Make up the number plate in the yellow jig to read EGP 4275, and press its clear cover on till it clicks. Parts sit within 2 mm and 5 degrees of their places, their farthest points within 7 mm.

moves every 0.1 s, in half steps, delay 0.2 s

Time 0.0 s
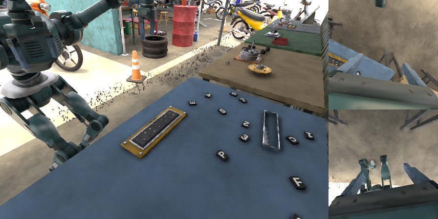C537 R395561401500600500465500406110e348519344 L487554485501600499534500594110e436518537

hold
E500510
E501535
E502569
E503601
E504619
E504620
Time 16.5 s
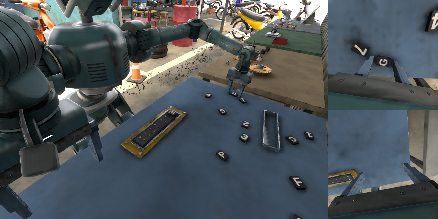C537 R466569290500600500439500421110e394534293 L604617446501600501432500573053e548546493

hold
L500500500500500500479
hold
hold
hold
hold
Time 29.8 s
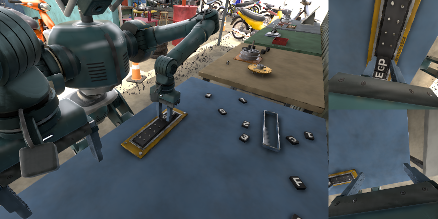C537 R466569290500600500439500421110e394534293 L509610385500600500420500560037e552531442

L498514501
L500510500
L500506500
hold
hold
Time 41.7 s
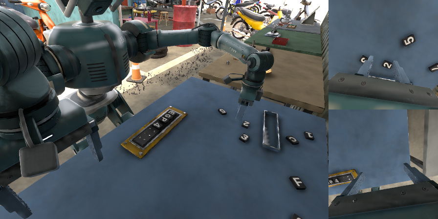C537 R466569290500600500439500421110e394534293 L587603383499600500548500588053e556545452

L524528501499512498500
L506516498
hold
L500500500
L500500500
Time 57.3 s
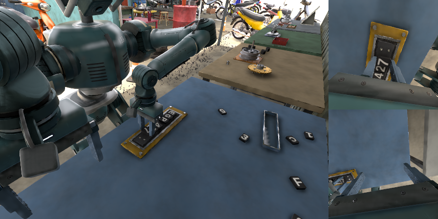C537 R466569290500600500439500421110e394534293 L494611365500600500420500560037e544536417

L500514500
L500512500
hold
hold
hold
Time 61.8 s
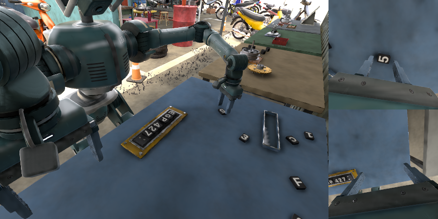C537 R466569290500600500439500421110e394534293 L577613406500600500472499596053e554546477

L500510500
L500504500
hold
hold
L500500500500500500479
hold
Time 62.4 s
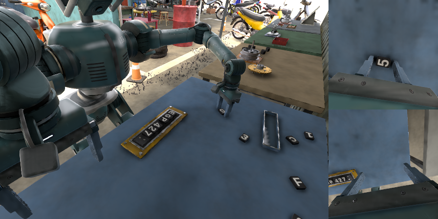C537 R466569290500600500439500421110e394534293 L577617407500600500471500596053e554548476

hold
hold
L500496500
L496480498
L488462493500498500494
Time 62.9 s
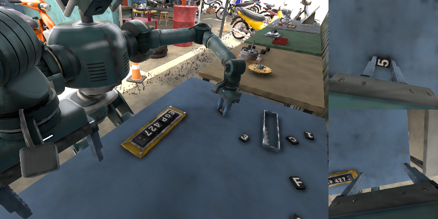C537 R466569290500600500439500421110e394534293 L577617407500600500471500596038e554548476

L463450479500492500500
L436448463500486500500
L415458453500482500500
L409470451500480500500e504474462
L406480451500480500500
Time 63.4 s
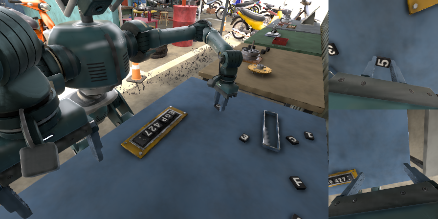C537 R466569290500600500439500421110e394534293 L567607401501600500465500594037e554545475

L405482449500480500500
L404488447499480503500
L404492447499480503500
L404494447498480501500e498480430
L404496447498480501500e492478422
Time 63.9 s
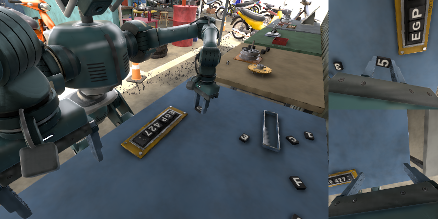C537 R466569290500600500439500421110e394534293 L543602388500600501449499586037e555539463

L404498447500480500500
L404502450500480500500
L404504450498480501500
L404506450498480501500
L404508447498480501500
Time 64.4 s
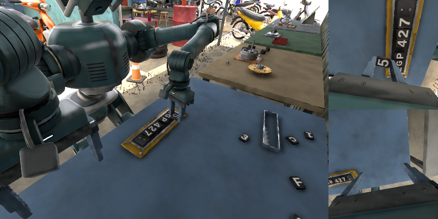C537 R466569290500600500439500421110e394534293 L518602375501600501434500575037e553535441

L405512449498480501500e459496410
L412520452499480503500e455500415
L425526461501484502500
L452530474500490500500
L479528490
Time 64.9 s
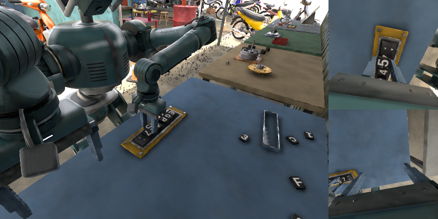C537 R466569290500600500439500421110e394534293 L494606362500600501422499562037e544534418

L496518498
hold
hold
hold
hold
hold
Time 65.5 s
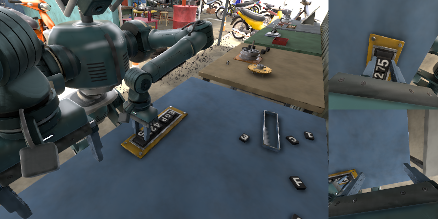C537 R466569290500600500439500421110e394534293 L490610359500600501420500560037e540536411

hold
L499502498
L501506497
L501512497
L500514500
L500514500
L498512501
hold
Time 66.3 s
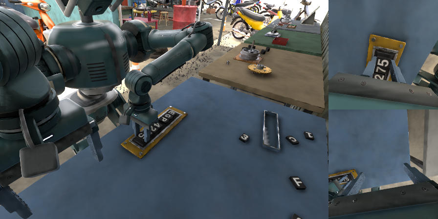C537 R466569290500600500439500421110e394534293 L490612359500600501420500560037e540537411

hold
hold
L500500500500500500518
hold
hold
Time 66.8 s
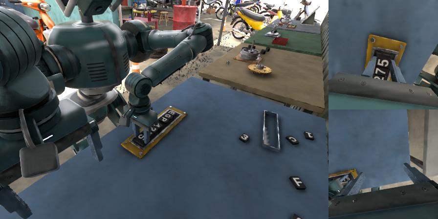C537 R466569290500600500439500421110e394534293 L489614359500600501420500560037e540538410

hold
hold
hold
L500492500
L502478499
L503454501
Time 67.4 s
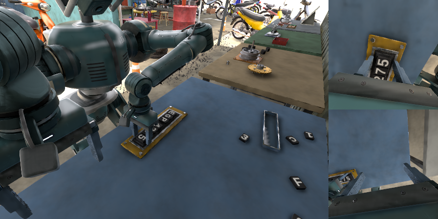C537 R466569290500600500439500421110e394534293 L489614359500600501420500560055e540538410

L502430499
L500416500
L500414500
L501428502
L502450499
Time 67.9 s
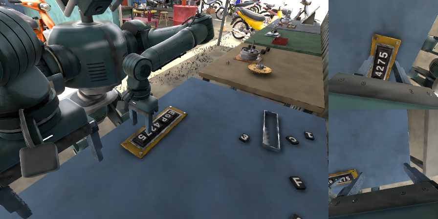C537 R466569290500600500439500421110e394534293 L490598359500600500420500560055e540532413

L502472499
hold
hold
L500500500
hold
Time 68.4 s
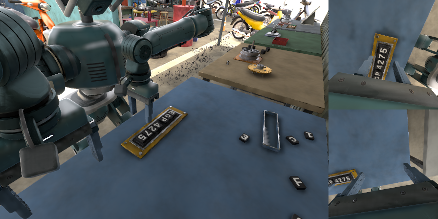C537 R466569290500600500439500421110e394534293 L490588359500600501420500560055e539527415

B499502497
B498508488
B497516475
B497523462
B496529454
B496532449
B496532449
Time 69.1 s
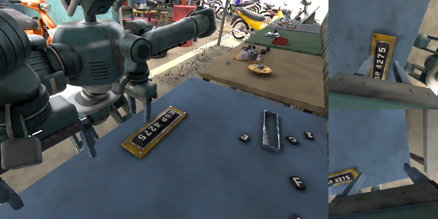C537 R461569293500600500434500425110e389534301 L488588361500600501424500565055e541527413

B496529453
B497524462
B497517473
B499508486
hold
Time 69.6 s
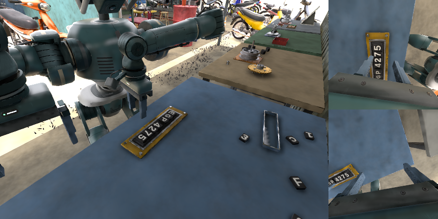C537 R447569304500600500422500437110e377534323 L486588366500600500436500577055e547527408

hold
hold
hold
hold
L521502498500498500520
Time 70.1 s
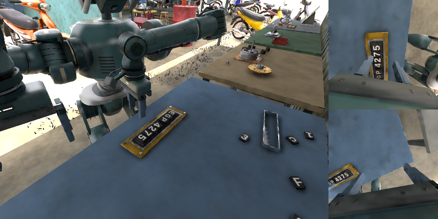C537 R445569305500600500421500439110e376534326 L486588366500600500438500579055e548527407

L545504498500496500500
L579504496500492500500
L602504495500490500500
L614504493500490500500
L614504493500490500500
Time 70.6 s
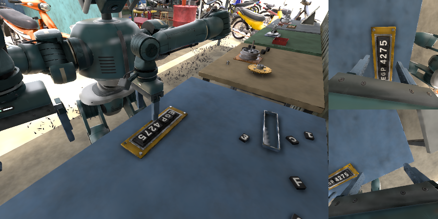C537 R445569305500600500421500439110e376534327 L497589365500600500435500576075e553528412

L614502493501490499500
L614502493501490499500
L616502495500490497500
L613502495499490499500e526508545
L613500495500490500500e520506537
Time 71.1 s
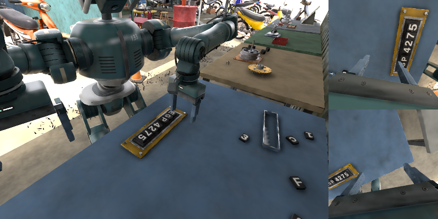C537 R445569305500600500421500439110e376534327 L527590364500600501429499570075e566532426

L614500493500490500500
L614502493501490499500
L614502493501490499500
L613502495500488500500
L613504495499488499500
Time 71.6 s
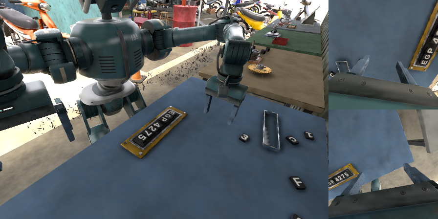C537 R445569305500600500421500439110e376534327 L557590362500600501423499563075e571535435

L613506495500490497500
L612508493501490499500
L612512493500490500500
L610516492499490499500
L600526494499492499500
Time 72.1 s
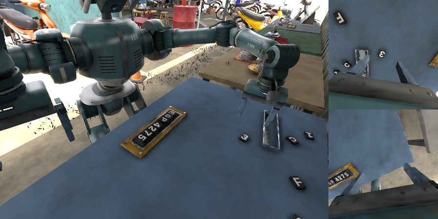C537 R445569305500600500421500439110e376534327 L587591361499600501417499555075e571539434

L586532495501492499500
L556536495
L524532495
L506520497499500499500
hold
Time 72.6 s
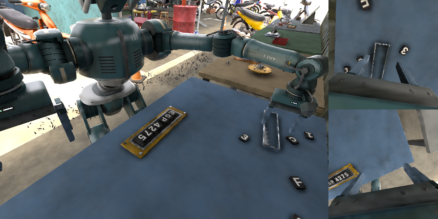C537 R445569305500600500421500439110e376534327 L608598360500600501413499550075e566546422

hold
hold
hold
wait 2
L500488500
L500472500
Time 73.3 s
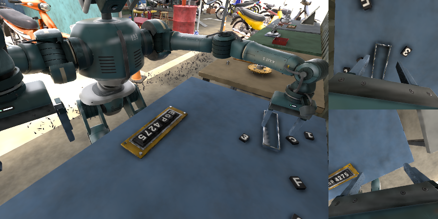C537 R445569305500600500421500439110e376534327 L608599360500600500413500550075e566547421

L500450497
L499438499
L500448500
L500466500
L500484500
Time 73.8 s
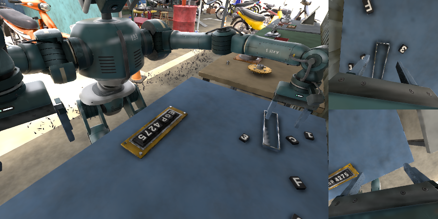C537 R445569305500600500421500439110e376534327 L608589359500600500413500550075e564543420

hold
hold
hold
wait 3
L509518517500498500500
L520538534
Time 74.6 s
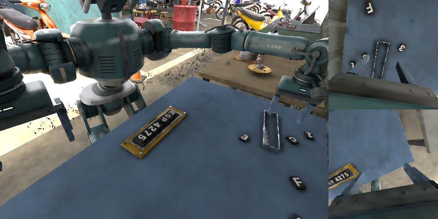C537 R445569305500600500421500439110e376534327 L608586359500600500413500550075e563541418

L534554552500496500500
L535558559500494500500
L535564562
L532570557500496500500
L523576540
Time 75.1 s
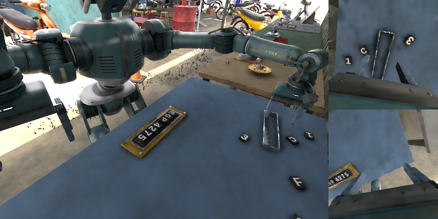C537 R445569305500600500421500439110e376534327 L615597370500600501412500547075e570545429

L514576523500498500500
L505558510
L502538504
L500516500
L500506500
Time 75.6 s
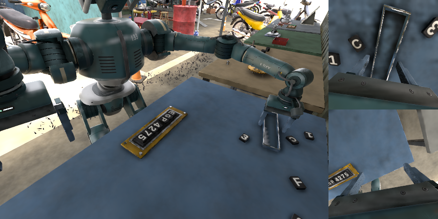C537 R445569305500600500421500439110e376534327 L619615378500600501411500545075e574553437

hold
hold
L500500500500500500470
hold
hold
hold
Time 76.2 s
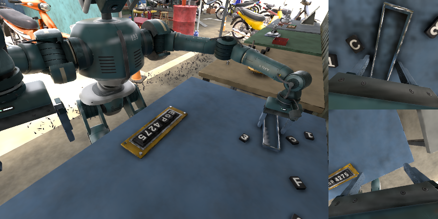C537 R445569305500600500421500439110e376534327 L619616378500600501411500545070e574554437

hold
hold
L500496500
L500478500
L493456499
L460442499500502500500e509458532
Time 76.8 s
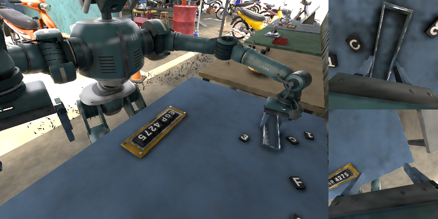C537 R445569305500600500421500439110e376534327 L619616378500600501411500545055e574554437

L428440499
L402452500500504500500
L392466499500504500500
L387476500500506500500
L384480500499506501500
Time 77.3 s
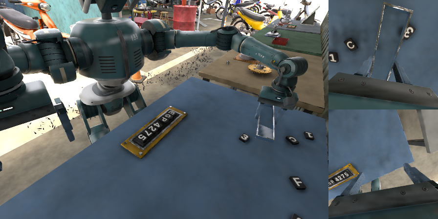C537 R445569305500600500421500439110e376534327 L606604378501600501412500547055e576545446

L384486500
L385490498500504503500
L385492498501506501500e497486494
L384494500500506500500e495484487
L384496500499504501500e493484480
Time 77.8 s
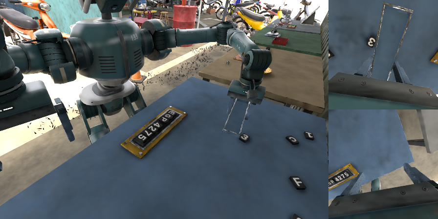C537 R445569305500600500421500439110e376534327 L577600378500600500414500551055e577542453

L384498500499504501500
L385498498499506501500
L384500500501506501500
L384504500501506501500
L384508500
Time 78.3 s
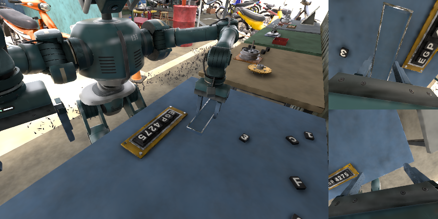C537 R445569305500600500421500439110e376534327 L547599378501600500416501555055e575538447

L385510498499504501500
L387512500499506501500e467488429
L394518501
L408524500499504501500
L441528500
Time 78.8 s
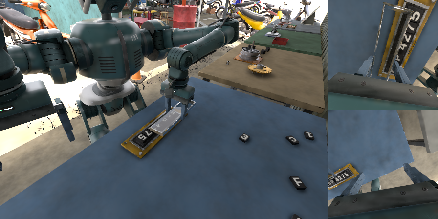C537 R445569305500600500421500439110e376534327 L517601378501600500419500558055e569536430

L473528500
L494518500501500501500
hold
hold
hold
